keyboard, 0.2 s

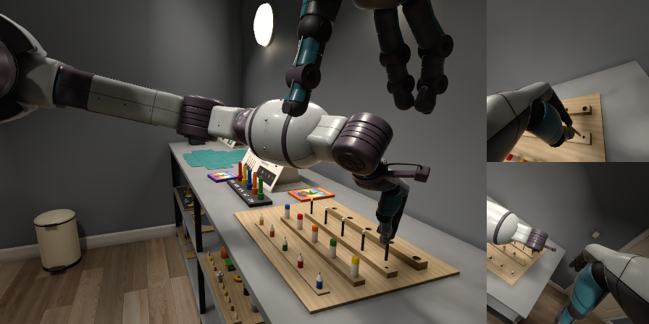R 115 10 314, 0 100 0, 93 0 37, 119, tips 21 -14 152, 30 130 154, 6 130 155. L 308 311 615, 5 100 6, -67 8 -74, 0, tips 21 -45 153, 25 -67 155, 9 -54 80. Base. Camera 415, 0 23 97, 100 2 0

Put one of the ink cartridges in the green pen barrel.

L> a12 r32 w22 middle 0 -1 0
